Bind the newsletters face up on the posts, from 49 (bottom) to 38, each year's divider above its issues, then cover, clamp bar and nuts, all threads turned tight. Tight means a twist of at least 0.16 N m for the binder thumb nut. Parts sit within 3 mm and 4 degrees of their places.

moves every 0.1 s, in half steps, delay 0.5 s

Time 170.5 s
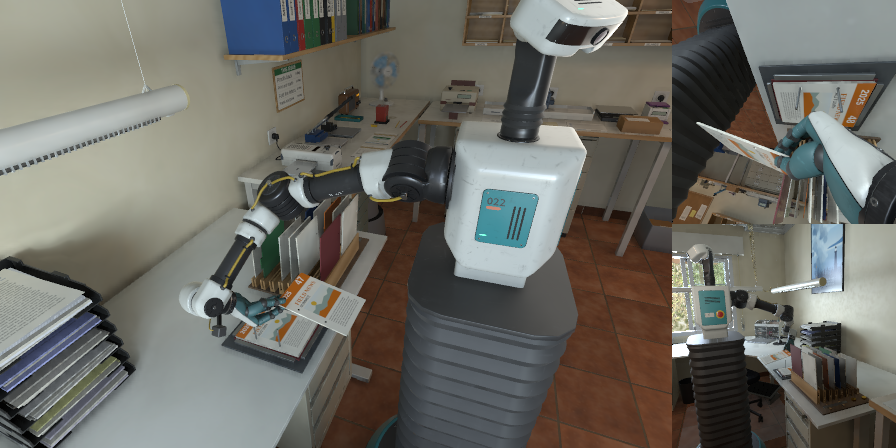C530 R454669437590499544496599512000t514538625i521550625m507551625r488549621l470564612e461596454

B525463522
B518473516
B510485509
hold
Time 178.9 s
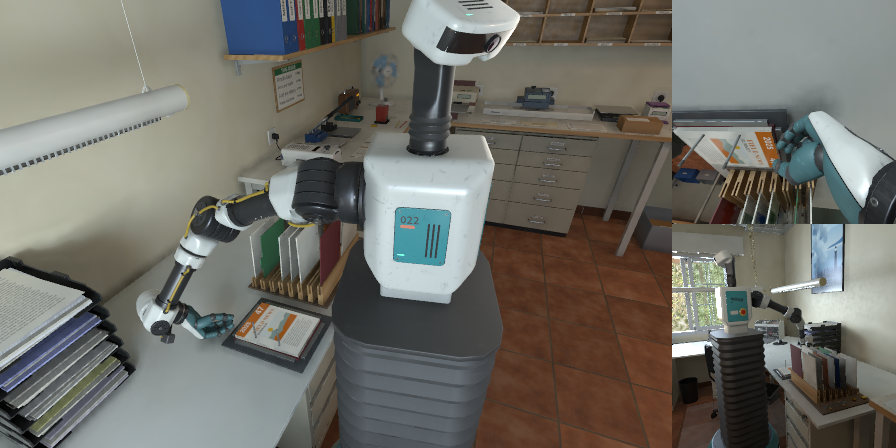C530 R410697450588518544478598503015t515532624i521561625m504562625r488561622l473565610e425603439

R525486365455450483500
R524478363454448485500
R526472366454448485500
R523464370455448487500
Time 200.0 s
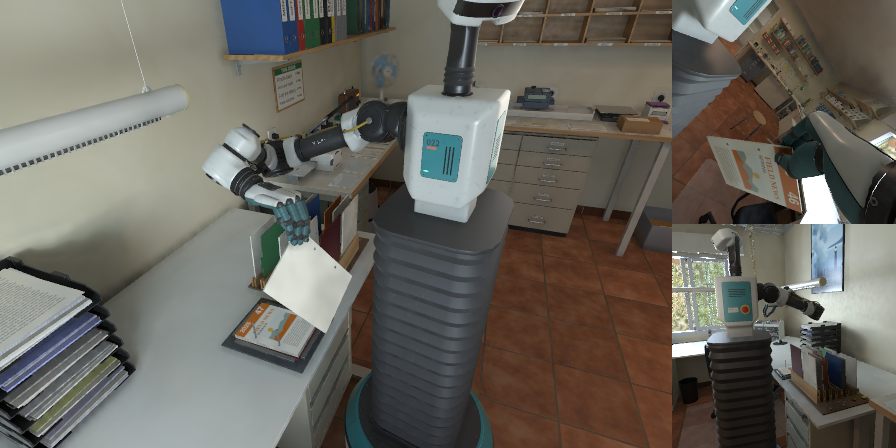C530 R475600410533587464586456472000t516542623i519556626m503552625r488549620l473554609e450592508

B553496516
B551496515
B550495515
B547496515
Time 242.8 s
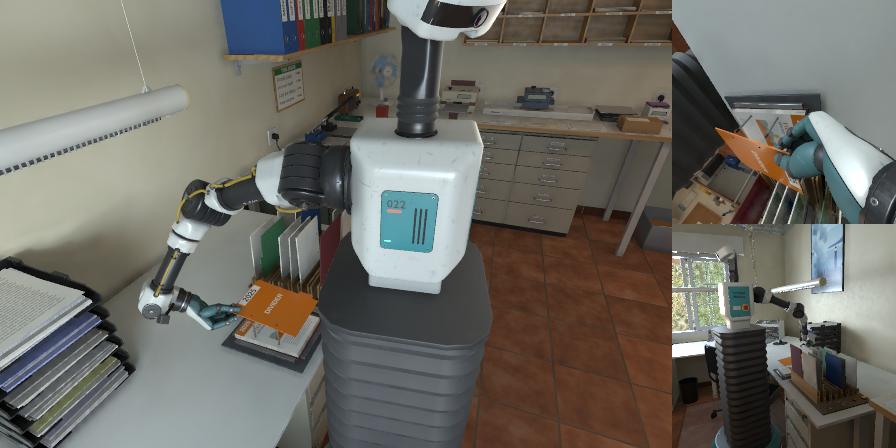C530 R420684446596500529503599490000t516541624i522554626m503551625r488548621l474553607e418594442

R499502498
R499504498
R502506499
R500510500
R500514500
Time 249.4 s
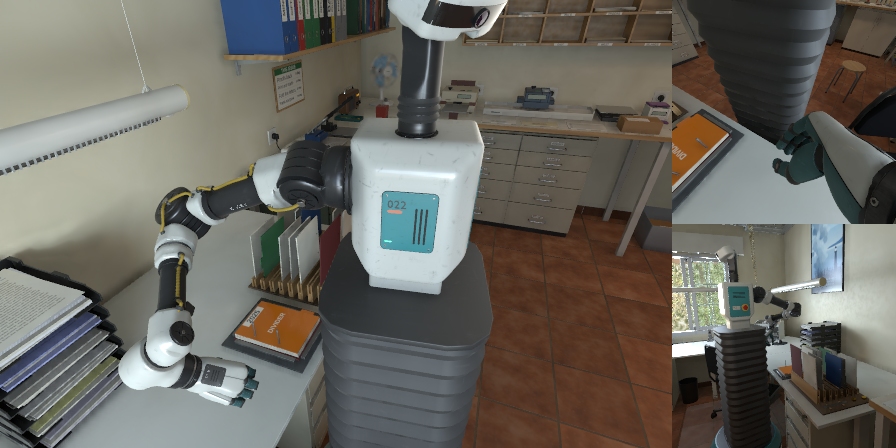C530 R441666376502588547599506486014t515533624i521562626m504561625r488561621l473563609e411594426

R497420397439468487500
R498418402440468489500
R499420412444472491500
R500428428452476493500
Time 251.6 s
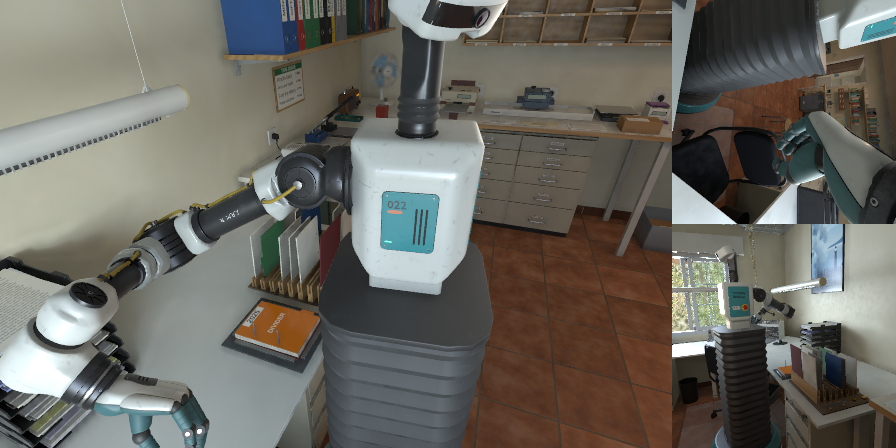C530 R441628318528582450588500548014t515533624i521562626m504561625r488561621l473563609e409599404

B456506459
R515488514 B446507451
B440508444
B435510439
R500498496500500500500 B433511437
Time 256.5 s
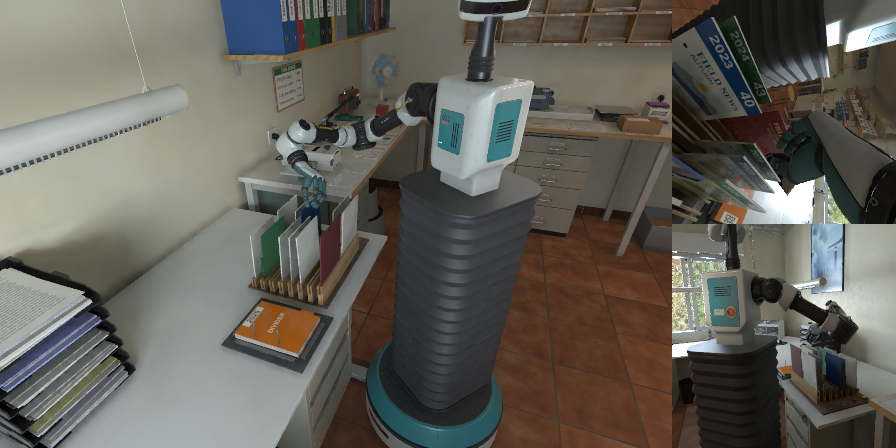C530 R472639521486582444595495470014t515533624i521562626m504561625r488561621l473563609e518607597

R500516500
R498510501
R500506500
R499502498
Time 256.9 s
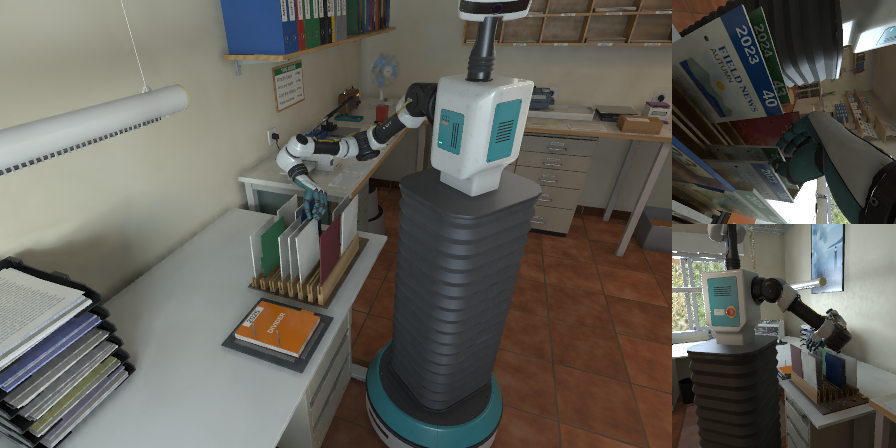C530 R473650522490582443596492472014t515533624i521562626m504561625r488561621l473563609e521614592

hold
hold
hold
hold
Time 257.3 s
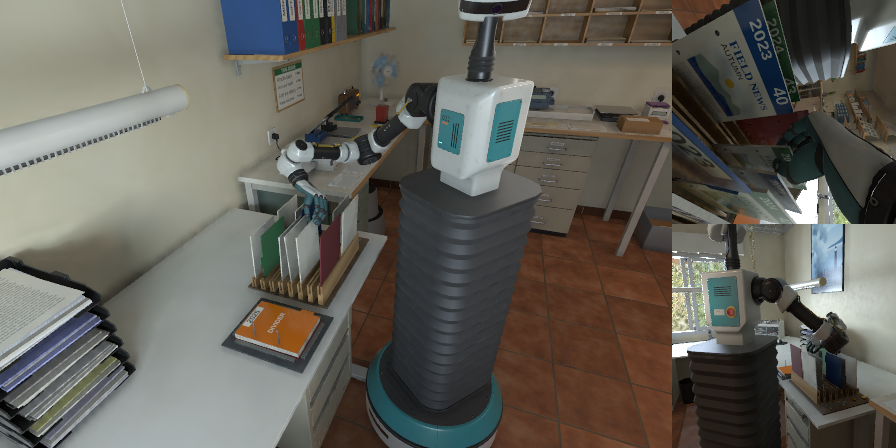C530 R473654522489582443596493471014t515533624i521562626m504561625r488561621l473563609e522617590

R503496498
R505494497
R508494498
R505494497
R503496498
hold
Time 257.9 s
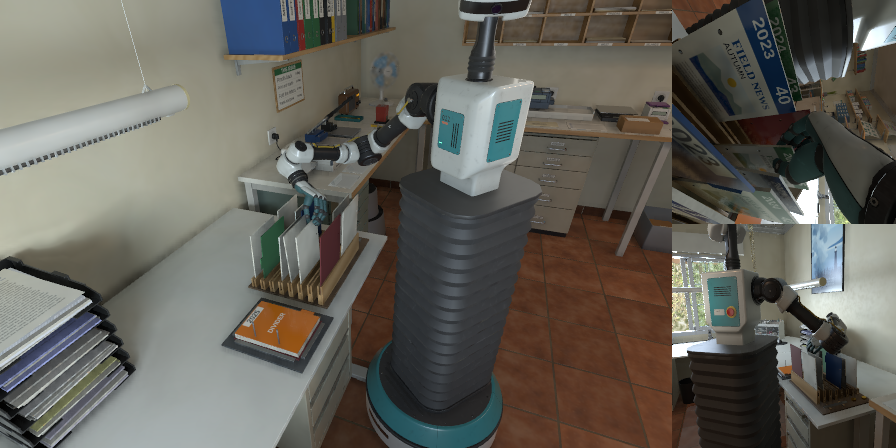C530 R472655522489582444596493471014t515533624i521562626m504561625r488561621l473563609e522617590

hold
hold
hold
hold
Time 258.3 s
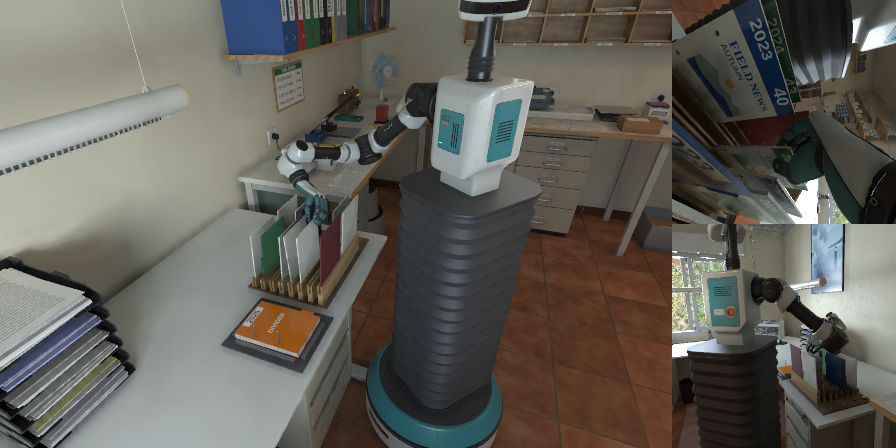C530 R473654522489582444596493471014t515533624i521562626m504561625r488561621l473563609e522617591

hold
hold
hold
hold
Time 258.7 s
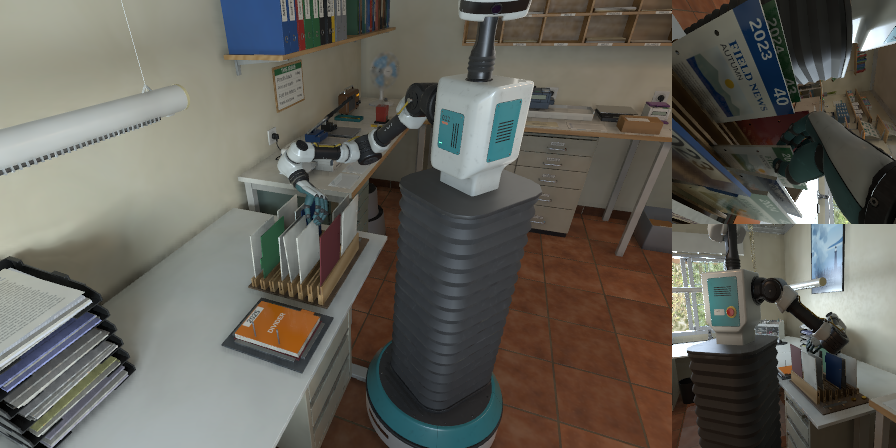C530 R473654522489582444596493471014t515533624i521562626m504561625r488561621l473563609e522617591

hold
hold
hold
Rt500504500i500494500m500495500r500496500l500496500
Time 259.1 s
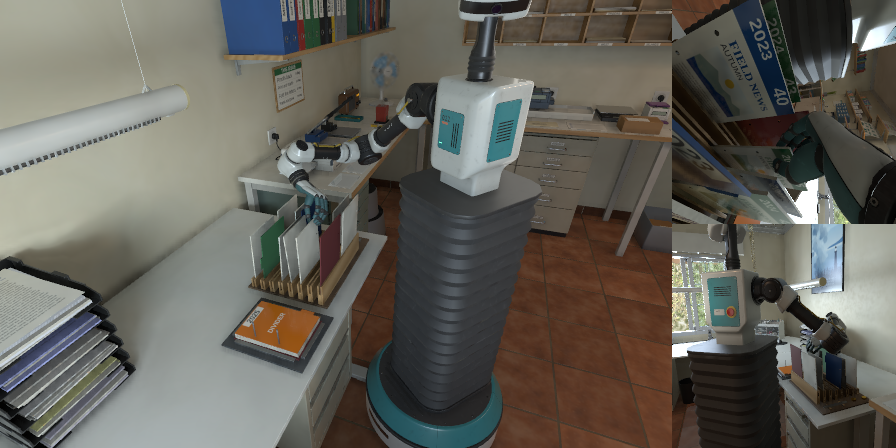C530 R473654522489582444596493471014t515533624i521562626m504561625r488561621l473563609e522617591

hold
Rt500504500i500494500m500495500r500495500l500495500
Rt500504500i500494500m500495500r500495500l500495500
Rt500504500i500494500m500495500r500495500l500495500
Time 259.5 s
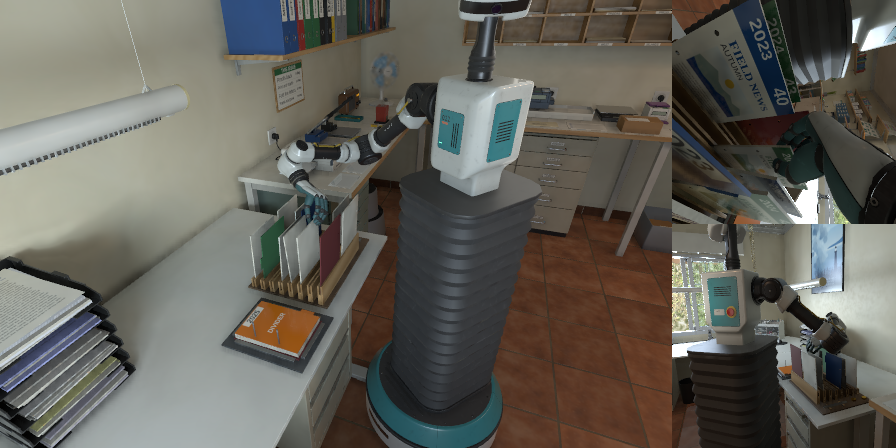C530 R473654522489582444596493471014t515533624i521562626m504561625r488561621l473563609e522617591

Rt500502500i500496499m500495500r500495500l500495500
Rt501513495i499491496m501497498r500494500l500494500
Rt503527487i499486493m501495496l500496500
R502496499t505536481i498482491m501493495r501495498
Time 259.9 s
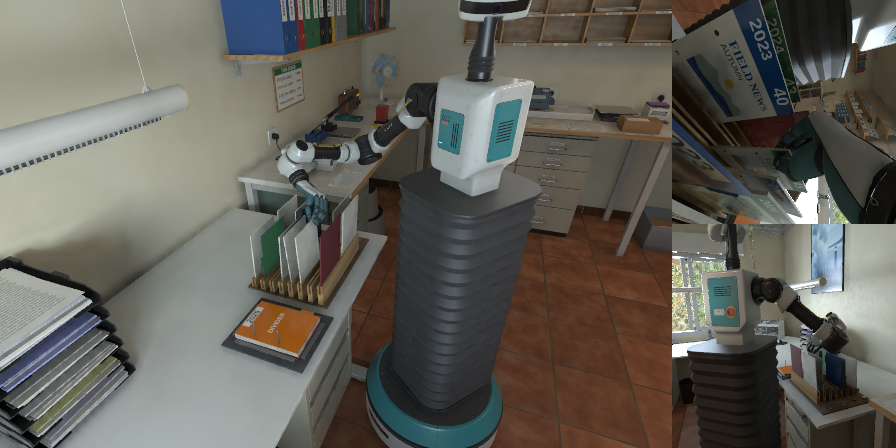C530 R473654522489582444596493471004t515537624i521556626m504556625r488557621l473558609e522617591

R502490499t504534482r501493497
R502482499i496480491m500492496l500499500
R503466498500498504500
R504448495501496506500r502492496
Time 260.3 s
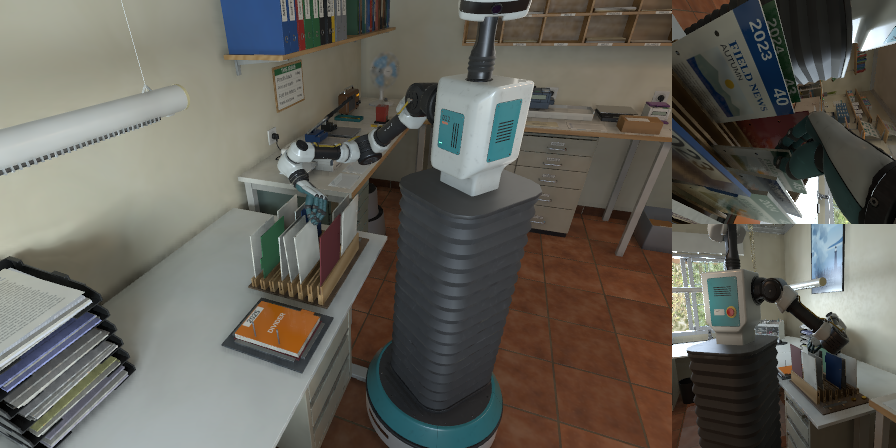C530 R473654522489582444596493471000t515538624i521552626m504552625r487551622l472551609e522616591

R508426493502494511500i496480490r502491496
R512408493503494512500
R513394495503494512500
R512386493501494509500
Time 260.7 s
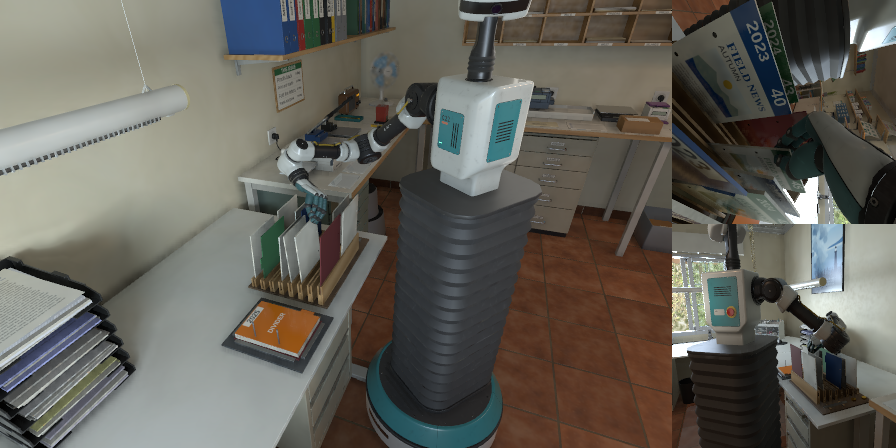C530 R473652522489582444596493472000t516540624i523553626m504552625r486551623l472550609e522616591

R511378491499496505500i497478489
R509372492499496503500
R509368495501498502500
R508372493
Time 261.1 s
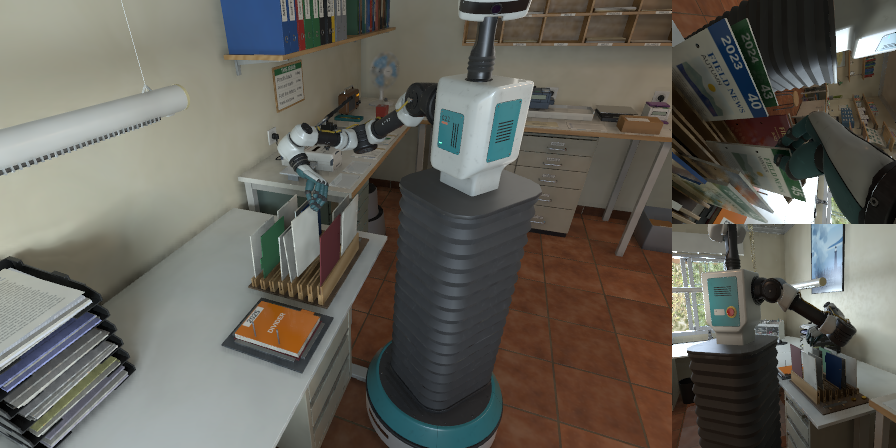C530 R475638521485582445597501475000t517540624i522553626m503551624r487548622l472549609e519608597

R510380489500502500500
R516394484498504497500
R526414469497510490500t501532483m501495497r501496498
R539436452494516482500
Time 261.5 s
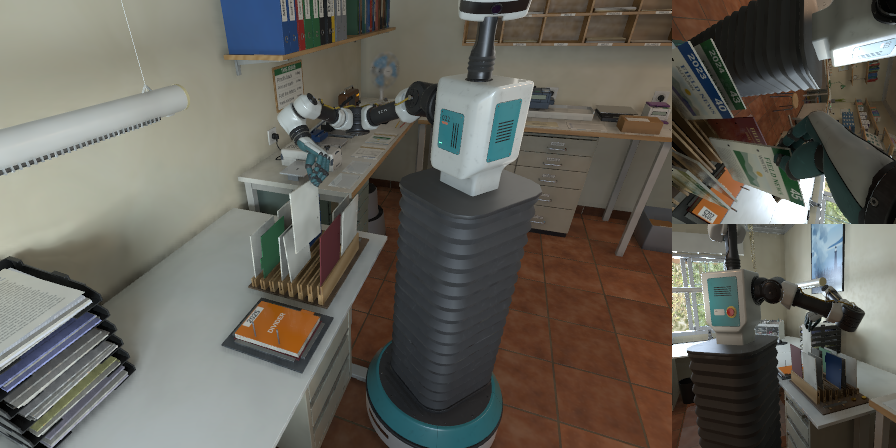C530 R476614520484582445597504478000t517540623i520554626m503551624r487547621l472549609e513593602

R554466434492522475500
R563496426491528466500
R567526425493530457500
R565546434494530455500
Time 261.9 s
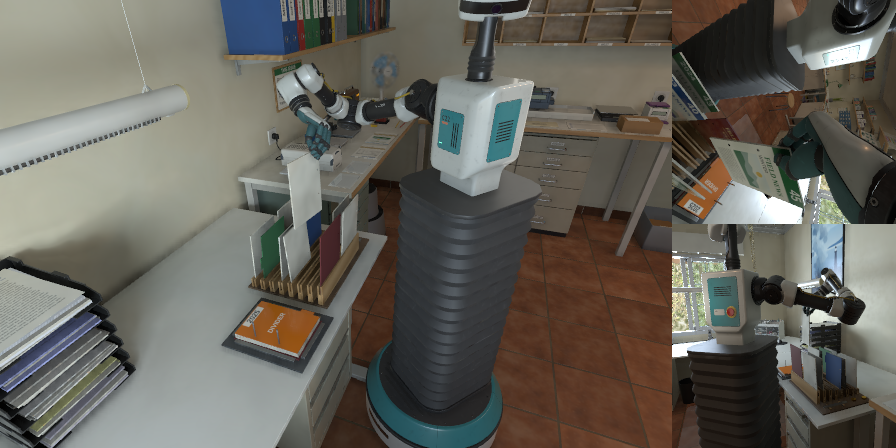C530 R479592518484582445597503476000t517540623i520554626m503551624r487547621l472549609e507586600

R559560447495526456500
R549560462497522463500
R536546474497516472500t500531483i499476488
R525532483498512480500
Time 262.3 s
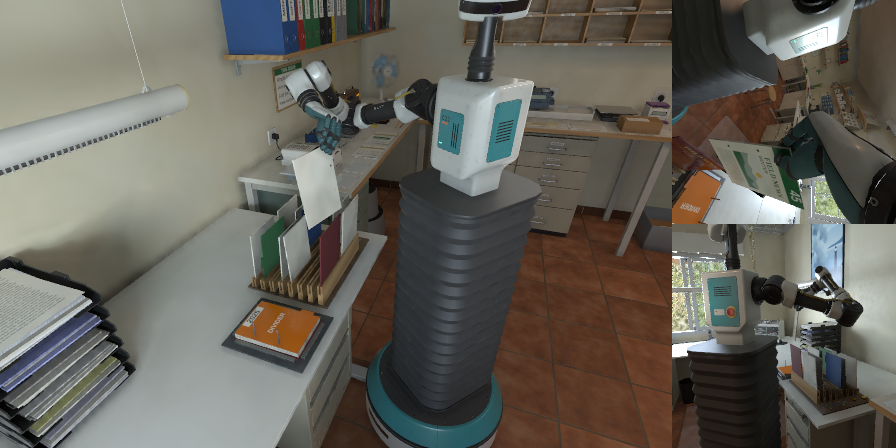C530 R489587506490582444591484461000t517540623i520554626m504551624r487547621l472549609e505588597

R512514488499506491500
hold
hold
R501498497
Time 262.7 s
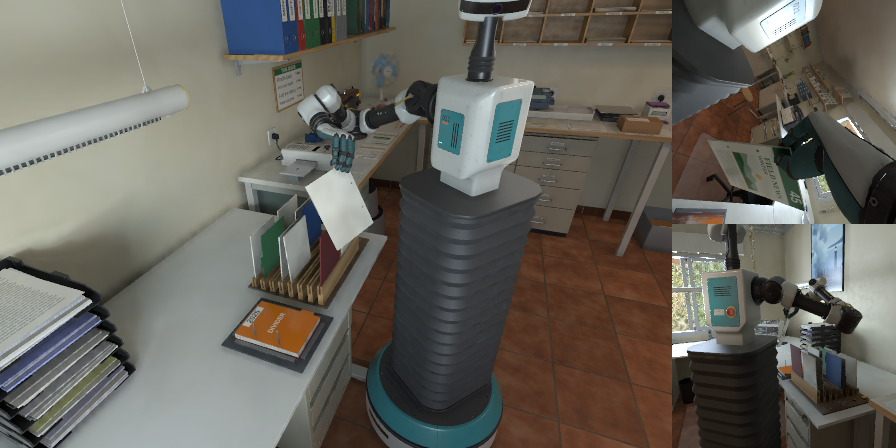C530 R500598497504582443575460448000t517540623i520554626m504551624r487547621l472549609e511595599

hold
Rt499531483m501495498l500501500
Rr502495498l499506500
hold
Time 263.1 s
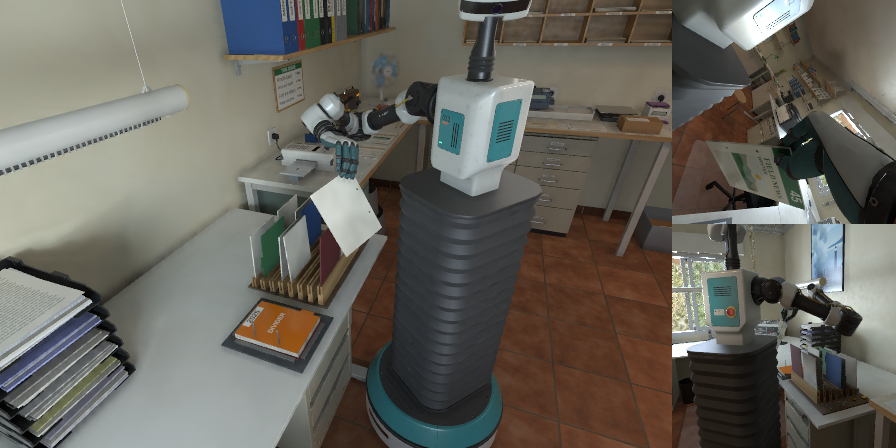C530 R503601495507581442571455445000t517540623i521554626m504551624r487547621l472549609e514597600

Rl501504500
Rr501494497l503499498
hold
hold
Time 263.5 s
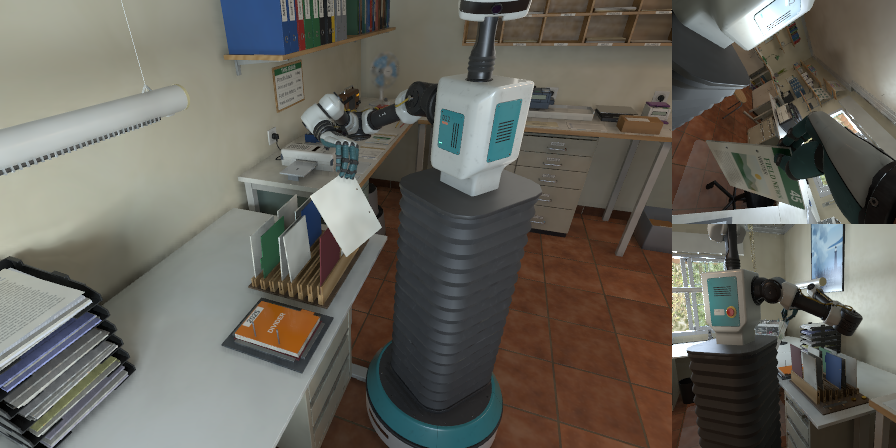C530 R503601495507581442571455445000t516540623i521554626m504551624r487547621l472550609e514597600

hold
hold
hold
hold
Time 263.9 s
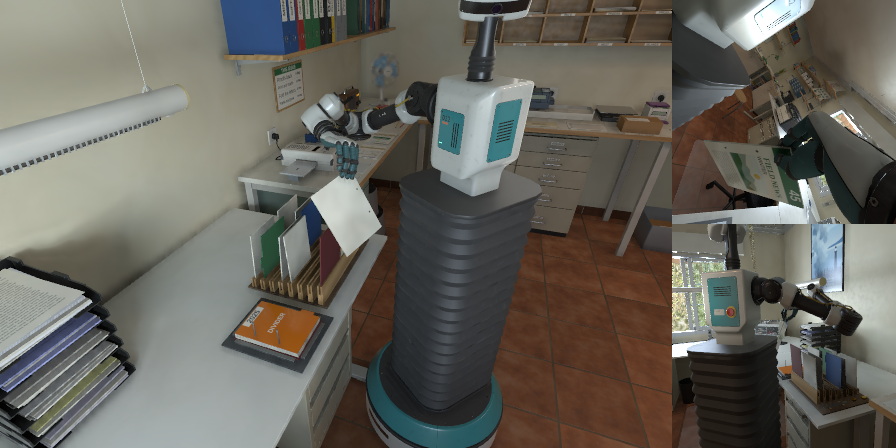C530 R503601495507581442571456445000t516540623i521554626m504552625r487548622l474554608e514597600

hold
R501498495
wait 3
B501501501
B506505506
B516513516
B526522526
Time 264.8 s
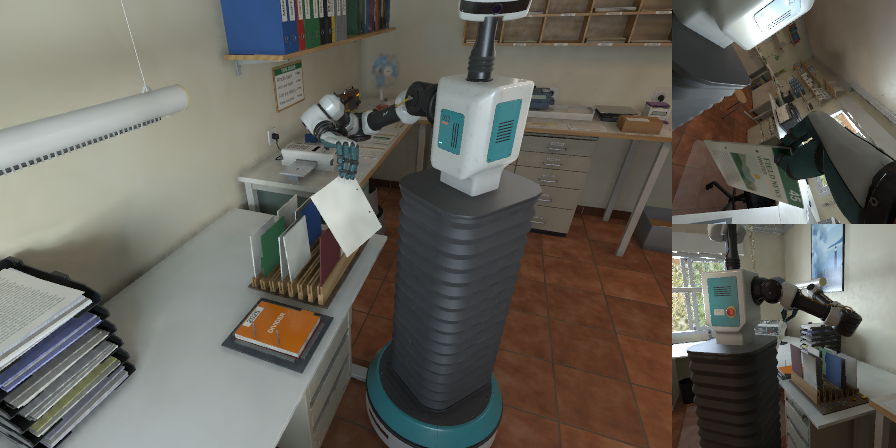C530 R503601495507581442571455445000t516540623i521554626m504551625r487547622l474553607e514598600

B534529535
B540534541
B544538546
B544538545
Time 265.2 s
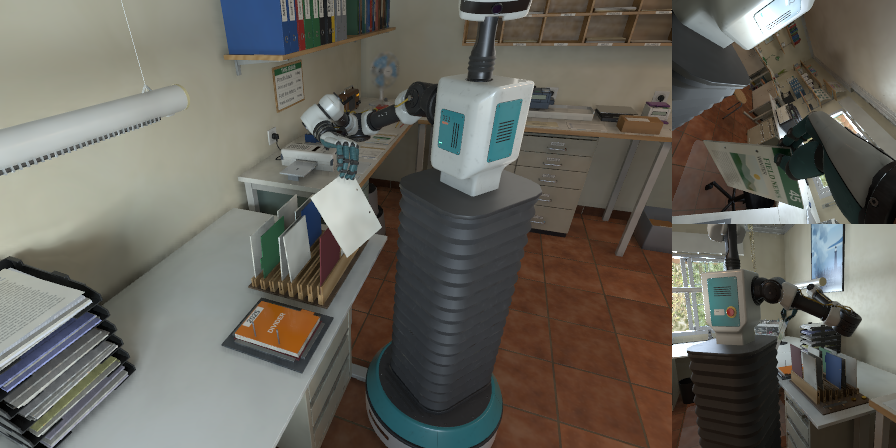C530 R503601493507581442571455446000t516540623i521554626m504551625r487547622l474553607e513598598

B540535542
B535530536
B527524529
B517515518
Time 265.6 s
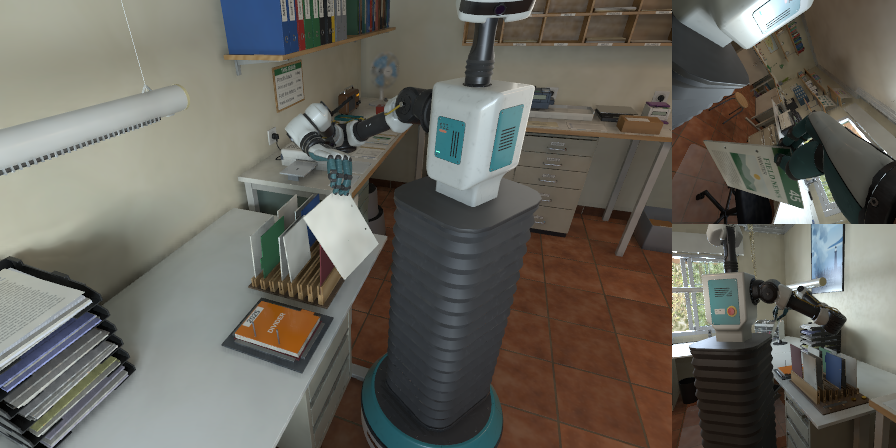C530 R497601465513581443577455454000t516540623i521554626m504551625r487547622l474553607e499600573

B508506508
B505500504
B508498506
B515498511
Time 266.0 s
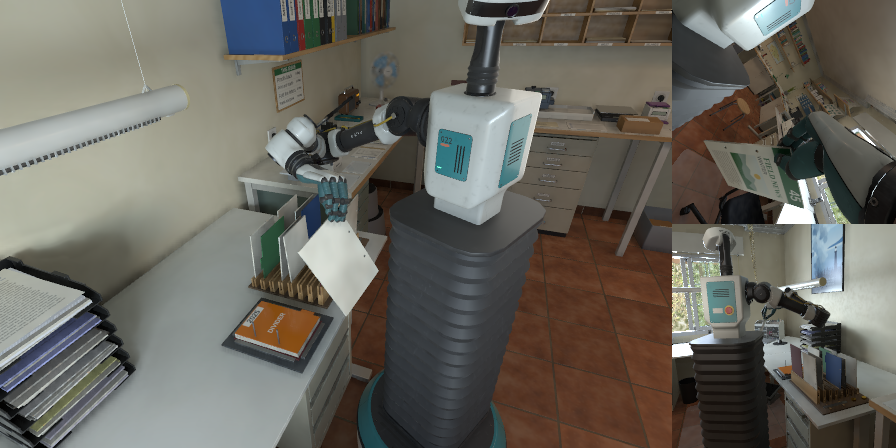C530 R496602433520582446582456463000t516540623i521554626m504552625r487547622l474553607e484597542

B521498516
B528498521
B533498525
B538498529
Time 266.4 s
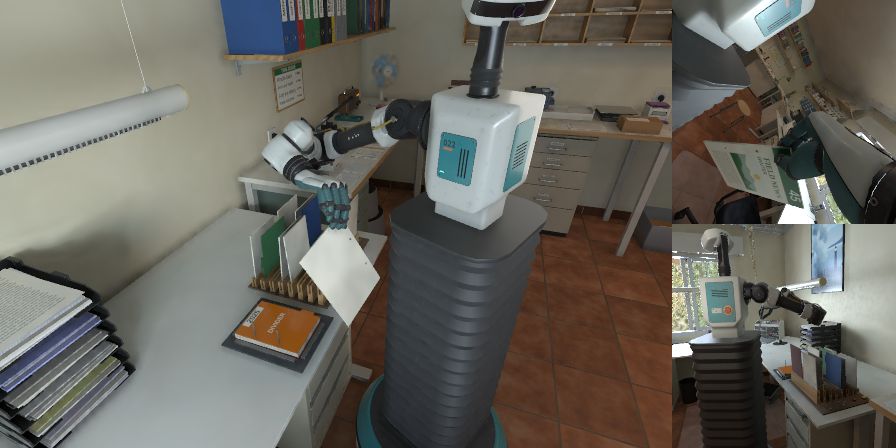C530 R496601428521581446583456465000t516540623i521554626m504552625r487547622l474553607e480596534

B542497532
B545497534
B548497537
B551497540
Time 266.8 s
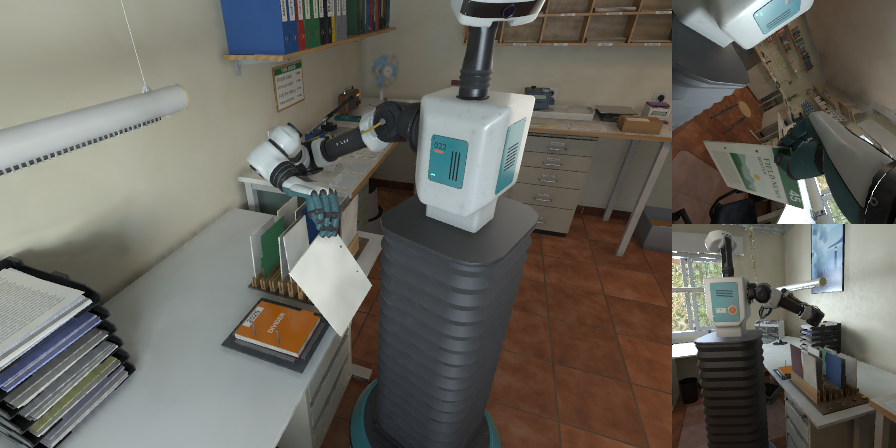C530 R490601418524581447584456470000t516540623i521554626m504552625r487547622l474553607e470599522

B552497540
B553497540
B553497540
B552497539
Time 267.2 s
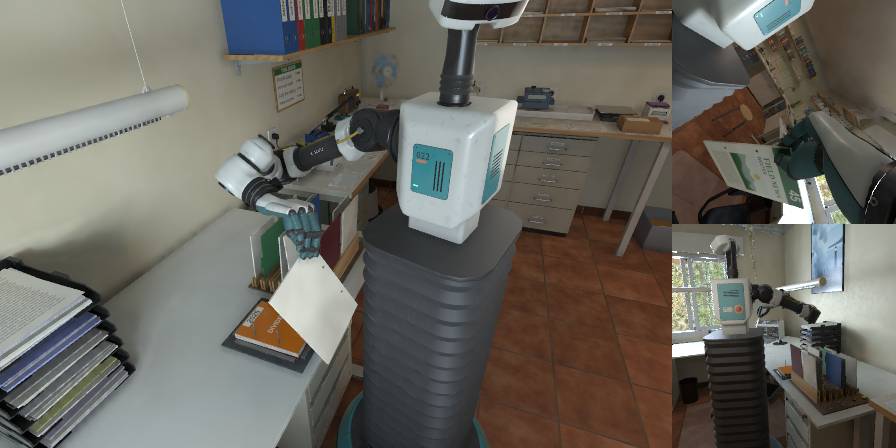C530 R481601398529581450587455478000t516540623i521554626m504552625r487547622l474553607e452598502

B550497538
B547497536
B543497534
B540498531
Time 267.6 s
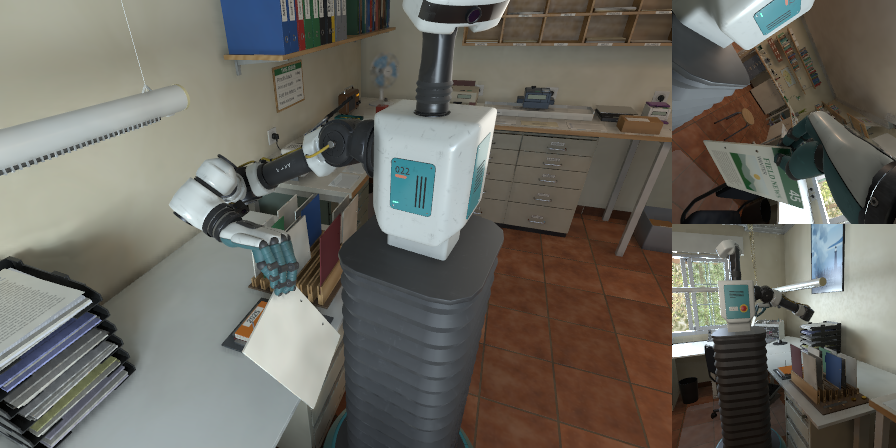C530 R472601373535581453589455488000t516540623i521554626m504552625r487547622l474553607e432598473

B535498527
B530498522
B525498518
B518498514
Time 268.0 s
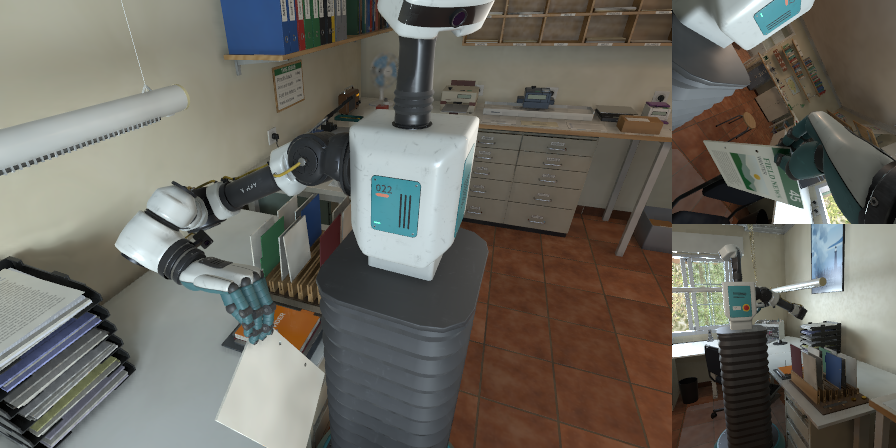C530 R467602348539582458589455498000t516540623i521554626m504552625r487547622l474553607e416598443

B512499510
hold
hold
hold
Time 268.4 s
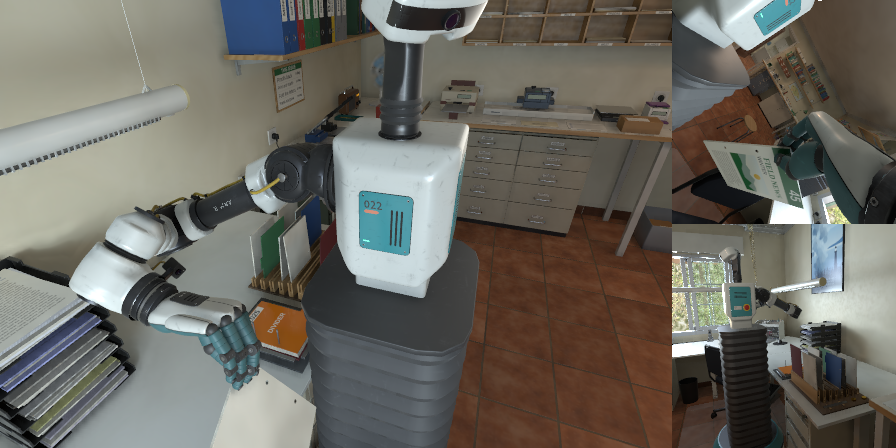C530 R465602331543582461589455504000t516540623i521554626m504552625r487547622l474553607e406598420

hold
hold
hold
hold
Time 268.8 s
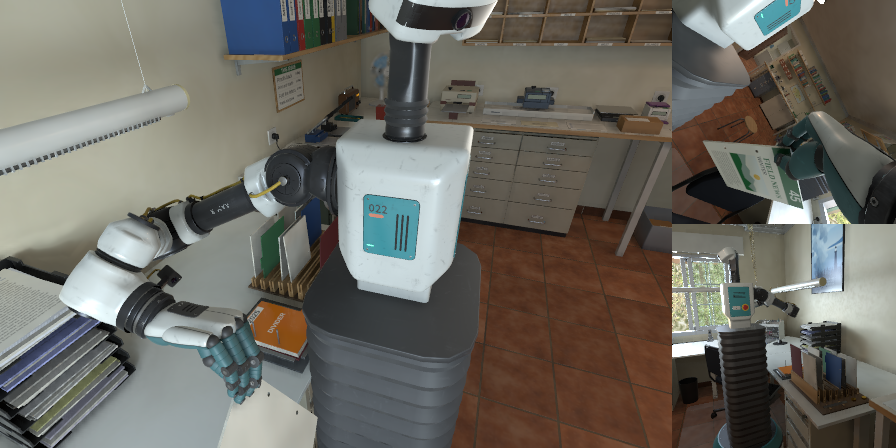C530 R467601327543582461590456507000t516540623i521554626m504552625r487547622l474553607e403597413

hold
R490498503503500505500
R483498510509498511500
R471494522517498520500
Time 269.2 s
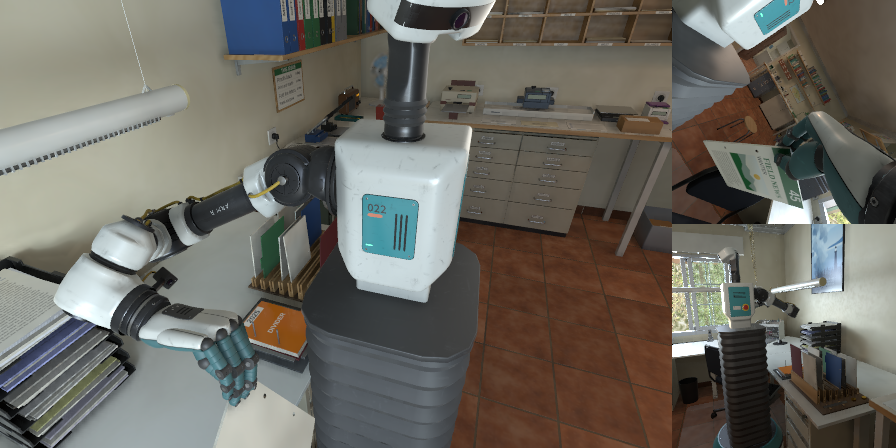C530 R466601326543582461589456506000t516540623i521554626m504552625r487547622l474553607e403597412

R459490529523500528500
R444484540530504538500
R435480543532506546500
R426476548534512550500
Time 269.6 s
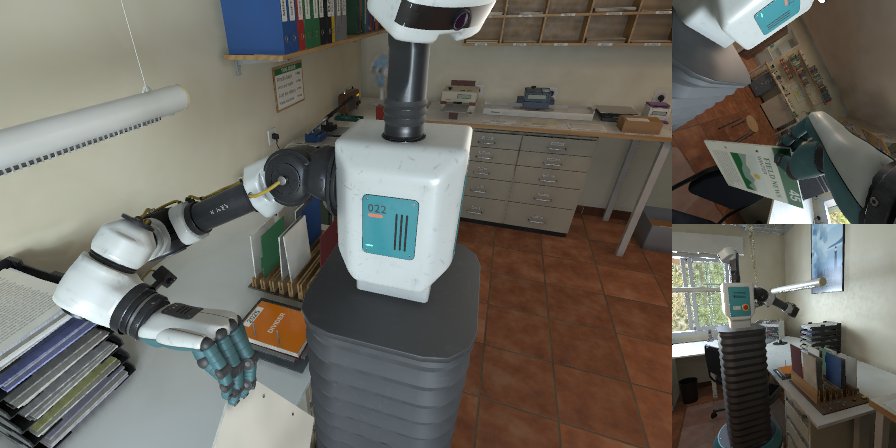C530 R465601327541583463590458506000t516540623i521554626m504552625r487547622l474553607e403597412

R422472546531518549500
R421466547528524548500
R423464547527526547500
R429472542529530537500
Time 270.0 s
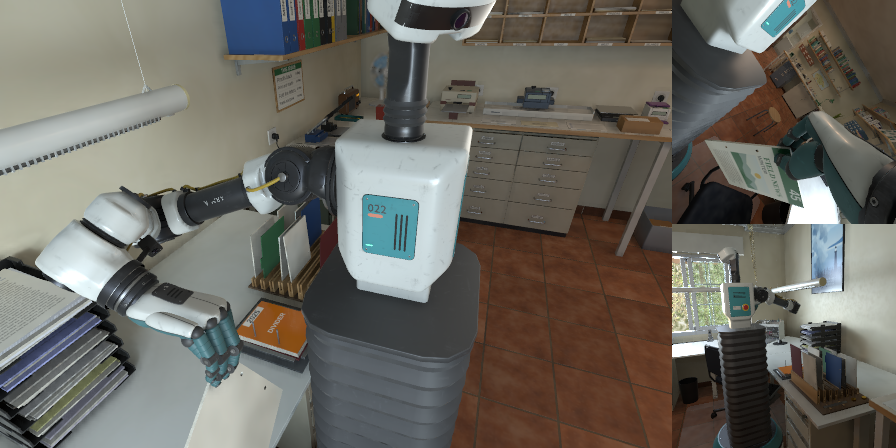C530 R456599334522595477597477499000t516540623i521554626m504552625r487547622l474553607e400589412

R438486532529532525500
R449508516527534507500
R461530505531538493500
R468554498533540481500
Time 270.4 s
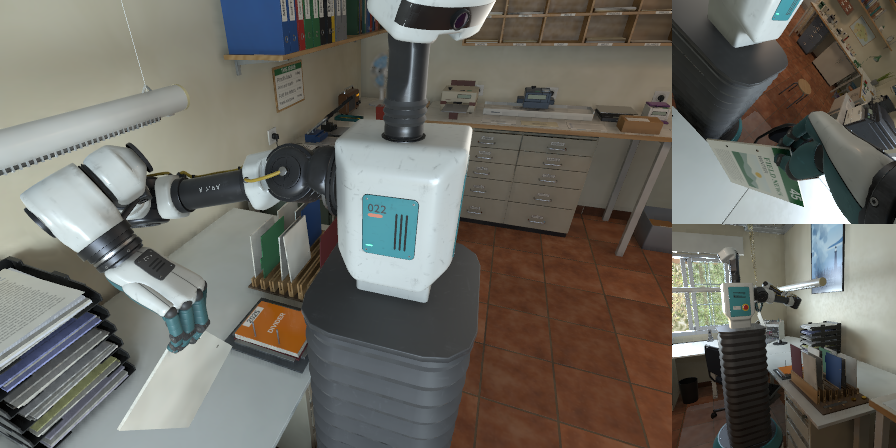C530 R440593345489599497598511485000t516540623i521554626m504551625r487547622l474553607e397579413

R474568495532540476500
R476578498534542475500
R476580503535542477500
R475584508536544479500
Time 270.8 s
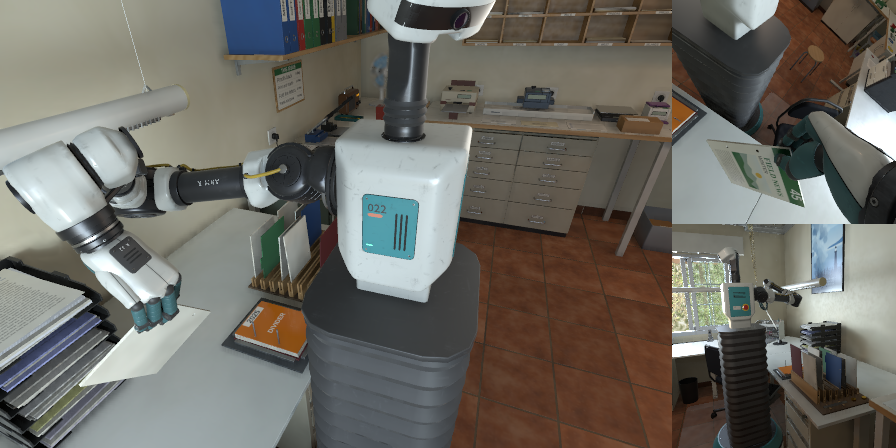C530 R429592352478596520591528468000t516540623i521554626m504551625r487547622l474553607e396574414

R475588513537544480500
R477590520538542482500
R477592528539542484500
R476594535541542487500
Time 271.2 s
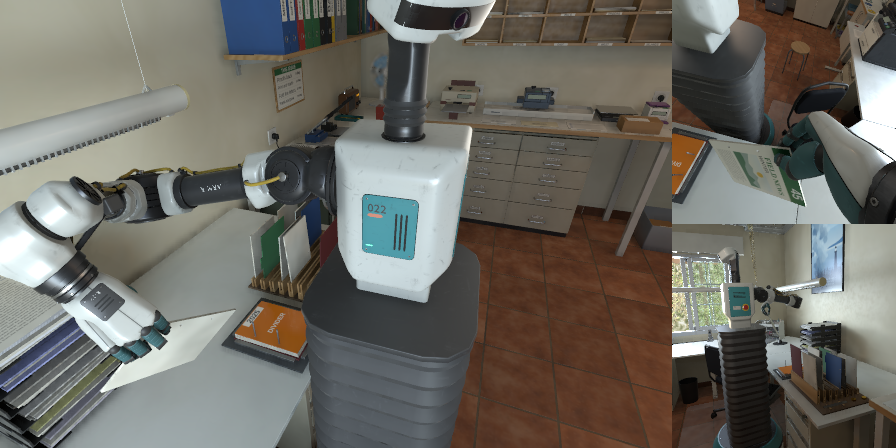C530 R425605353502589545583523449000t516540623i521554626m504551625r487547622l474553607e397578417

R477596544542542489500
R479594552543540491500
R482592560543540491500
R482592568544540492500
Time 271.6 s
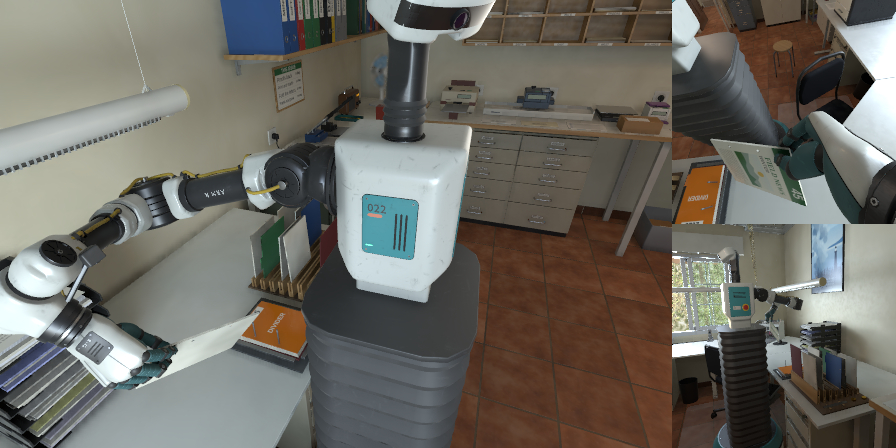C530 R422622358530573561569528433000t516540623i521554626m504551625r487547622l474553607e399583420

R483592577546538496500
R485588585547536498500
R488584593547536498500
R488578602548536499500
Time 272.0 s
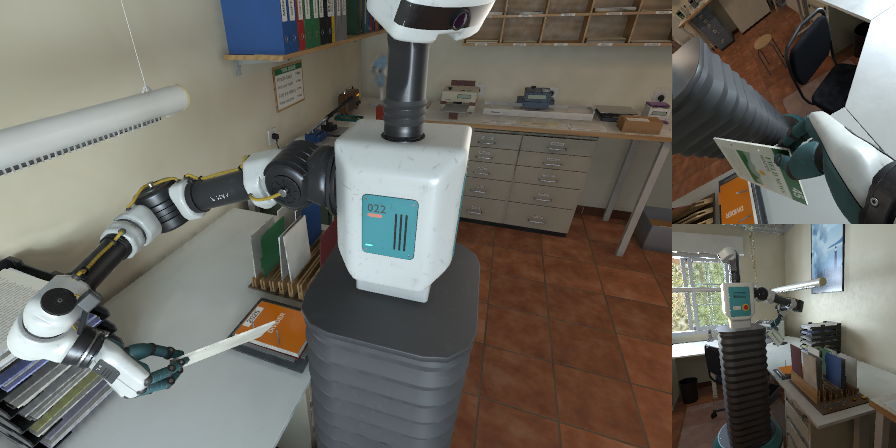C530 R420639368553551568552544426000t516540623i521554626m504551625r487547621l474553607e401587425

R492574609549536501500
R495568617549534501500
R496560619548530502500
R497552625549528504500
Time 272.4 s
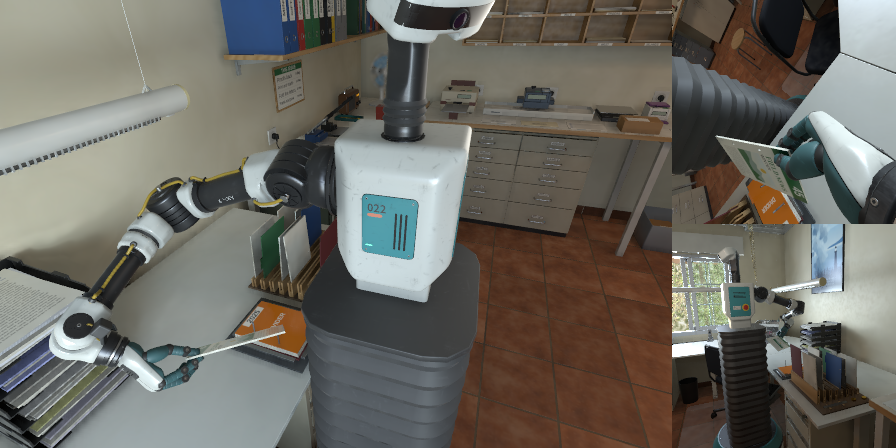C530 R419656384573528563535565432000t516540623i521554626m504551624r487547621l474553607e404590431

R500544626549526504500
R501534627547526505500
R501528625545524506500
R502522613540520504500
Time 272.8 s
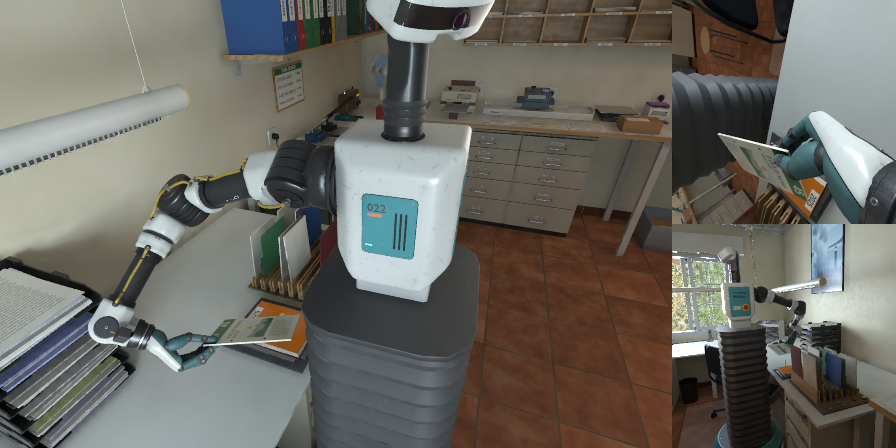C530 R419669406587509549520584450000t516540624i521554626m504551624r487547621l474553607e408590437

R502520590533514504500
R501518560522508501500
R500518535513504502500
R500516512504502500500
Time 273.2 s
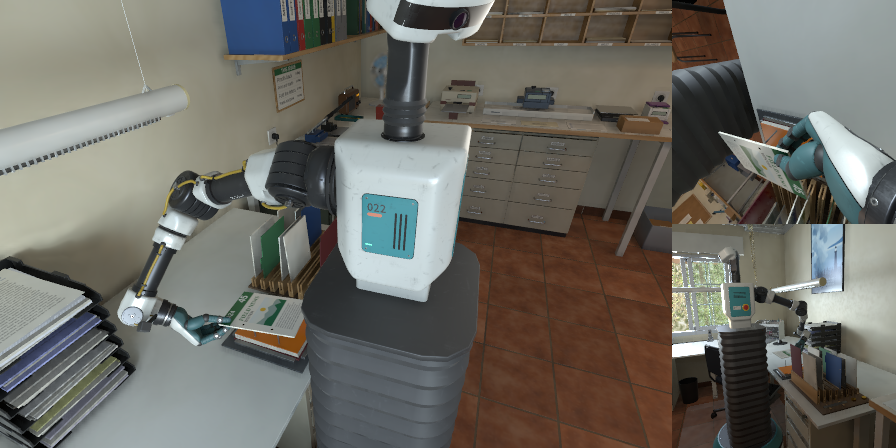C530 R420676430594498533510597477000t516540624i521553626m504551624r487547621l474553607e411591444

R498512501
hold
hold
R497502499
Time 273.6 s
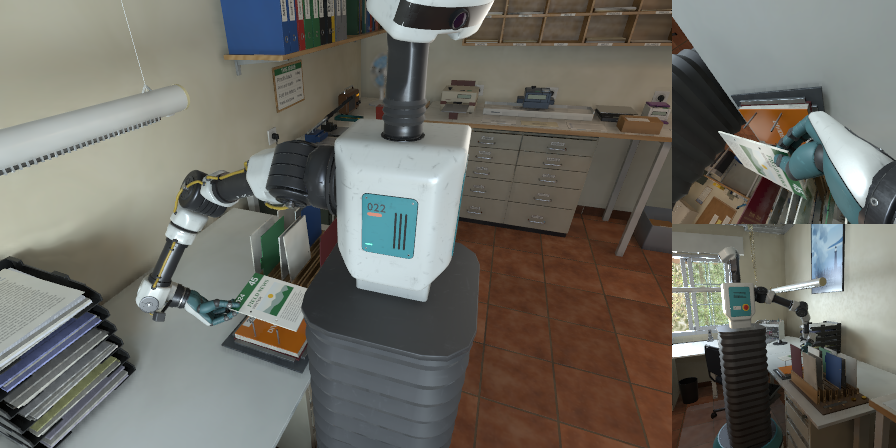C530 R421679447597495523507600495000t516539624i521553626m504551624r487547621l474553607e415592448

hold
hold
hold
hold
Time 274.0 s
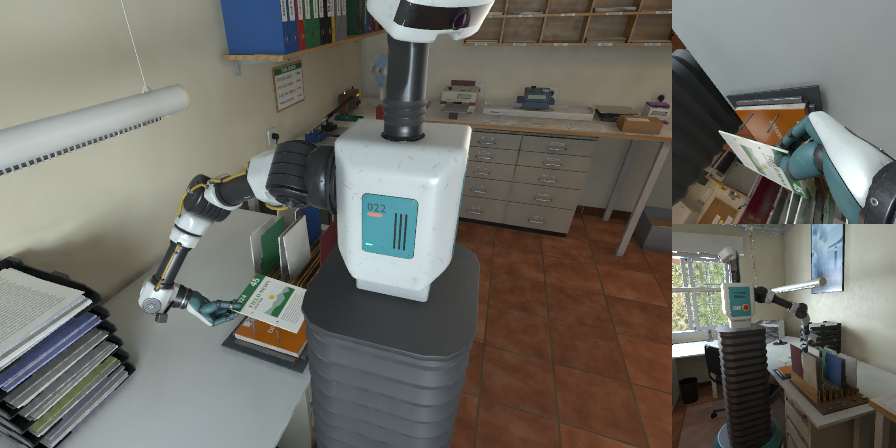C530 R421681447597495522506600497000t516539624i521553626m504551624r487547621l474553607e417595449

hold
R495504499
R492504498
R493504500
R495502499502500499500
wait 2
